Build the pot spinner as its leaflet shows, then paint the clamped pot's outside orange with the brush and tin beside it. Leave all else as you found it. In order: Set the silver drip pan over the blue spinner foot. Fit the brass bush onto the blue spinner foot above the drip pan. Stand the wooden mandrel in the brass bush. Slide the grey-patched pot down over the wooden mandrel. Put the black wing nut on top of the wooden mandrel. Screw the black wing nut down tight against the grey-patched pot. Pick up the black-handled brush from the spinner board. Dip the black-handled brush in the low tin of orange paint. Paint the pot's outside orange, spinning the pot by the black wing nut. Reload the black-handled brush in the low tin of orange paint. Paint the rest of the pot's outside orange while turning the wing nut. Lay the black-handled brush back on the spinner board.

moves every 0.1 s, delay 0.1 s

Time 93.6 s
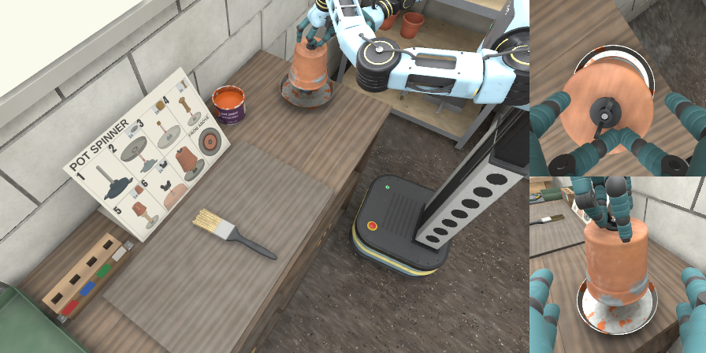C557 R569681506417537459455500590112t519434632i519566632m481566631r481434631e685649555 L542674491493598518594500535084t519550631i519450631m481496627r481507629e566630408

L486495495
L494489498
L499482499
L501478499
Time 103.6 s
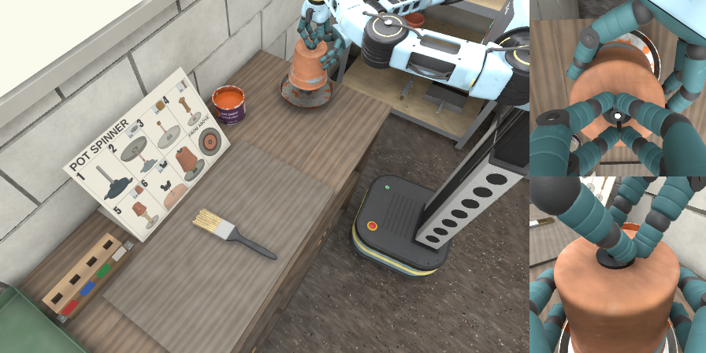C557 R544687493417538460457500590100t519442632i519558632m481557632r481443632e662662542 L540674491501600500581500442000t519504630i519490632m481495630r481509631e571623420

L501498498500521500500
hold
Lt500484490i500539473m500527480
hold
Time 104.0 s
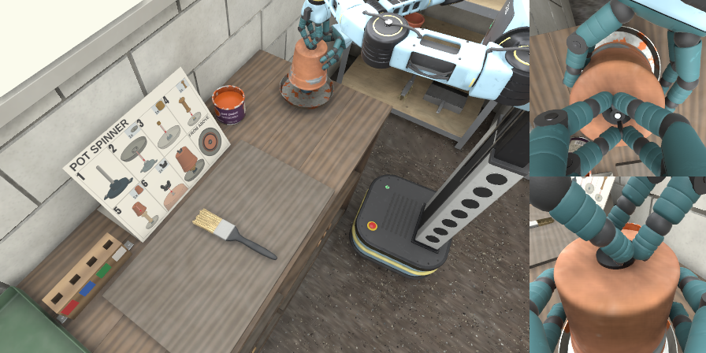C557 R544687493416538460457500590100t519442632i519558632m481557632r481443632e662662542 L540674491501600500570500428000t519503630i519488632m481497630r481511631e571623421

L501499497
hold
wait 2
R502499498t500514503i500479503m500480503r500521503 L501499498499485500500
R503499499t500501500i500501500m500501500r500501500 L501498498499470500500e503504503
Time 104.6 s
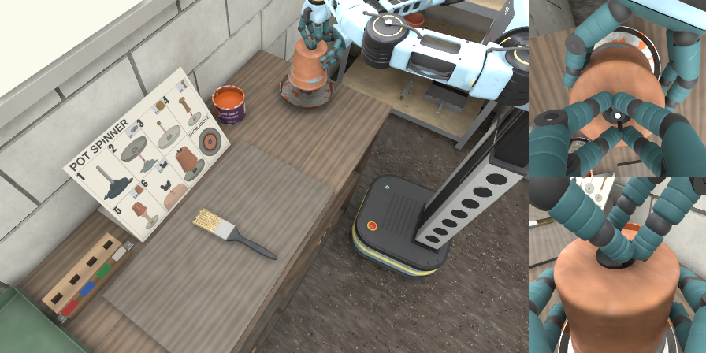C557 R544687493416538460457500590100t519442632i519558632m481557632r481443632e662662542 L540674491501600500569500428000t519503630i519488632m481497630r481511631e571623420

R510497502t500498500i500502500m500502500r500498500 L501498498499470500500
R519494507t500496500i500504500m500504500r500496500 Lt499481489i500537473r500464473
R528491511e522487518 L501498497500493501500i500535474m500530479r500465475
R533490513t500497500i500503500m500504500r500496500e526486519
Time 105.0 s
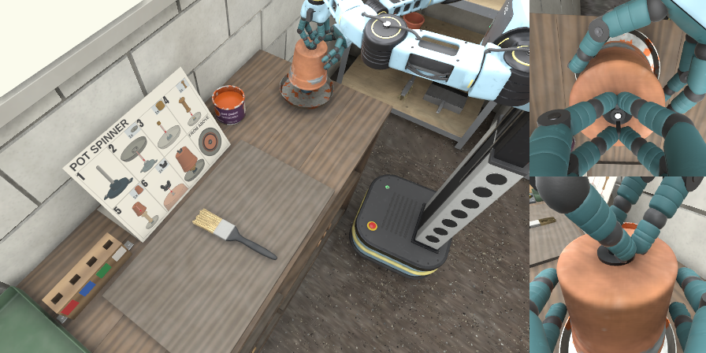C557 R546687494417538459456500590106t519439632i519561632m481560632r481440632e664661544 L540674491501600500586499449000t519506631i519492631m481494631r481508630e571624421

R531491512t500497500i500503500m500504500r500497500
R526493510t500498499i500503499m500503499r500497499
R517494505m500502499
hold
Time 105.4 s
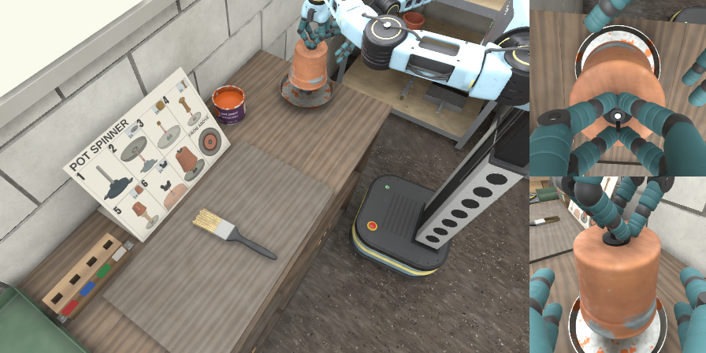C557 R556684499417537459456500590112t519435632i519565632m481565632r481436632e673657550 L540674491500600500587500451000t519506631i519492631m481494631r481508630e571624420

Rt500499500
Rr500499500
hold
hold
R501491499 Lt500489495i500520489m500517491r500481490
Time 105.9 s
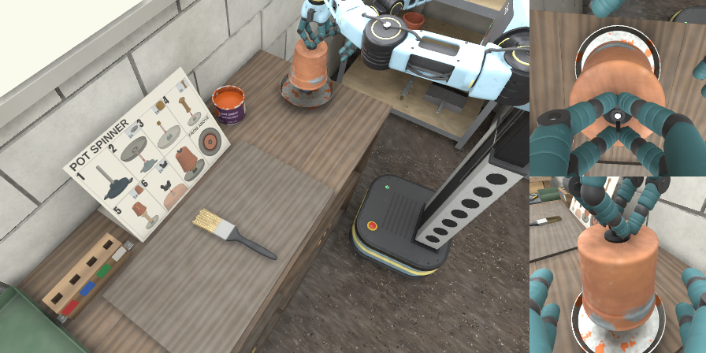C557 R558683500417537459455500590112t519434631i519566631m481566631r481434631e675656551 L540674491500600500587500451000t519506631i519492631m481494631r481508630e571624420

R501482499 L501496498t500501500i500501500m500500501r500501500
R501468499 L501491498t500502500i500498500m500498500r500502500
R501459498 L501484498t500504500i500496500m500496500r500504500
R501452498 L501477498t500507499i500493499m500492499r500507499
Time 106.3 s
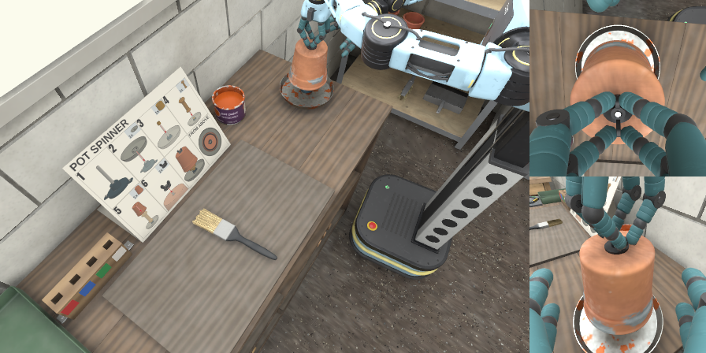C557 R558677500417537459456500590112t519434631i519566631m481566631r481434631e675655552 L540672491500600500587500451003t519509631i519490632m481491632r481511631e571624421

R501452497 L502474498t500507500r500506500
R501459498 L502476498i500496500r500503500
R500470499 L501480498500496500500
R500482499 L501487498500477500500
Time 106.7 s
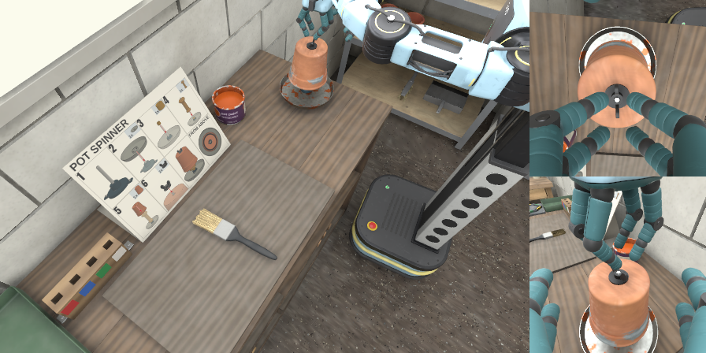C557 R558663500417538459456500590112t519434631i519566631m481566631r481434631e674651554 L540664491500600500587500451015t519516631i519484631m481485631r481516631e571620421

L500493498500455500500
L501497499500438500500
L501499498500431500500
L501499498500429500500
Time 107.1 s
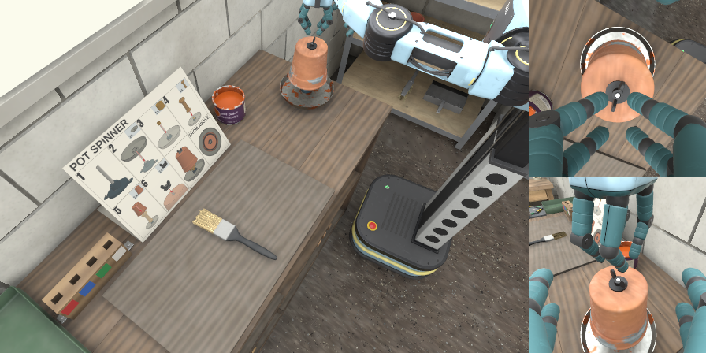C557 R558660500417537459455500590112t519434631i519566631m481566631r481434631e673649554 L540662491500600500600500498016t519516631i519484631m481484631r481516631e571619421

L501500498500429500500
L501500498500428500500
L501500498500428500500
L501499498500428500500
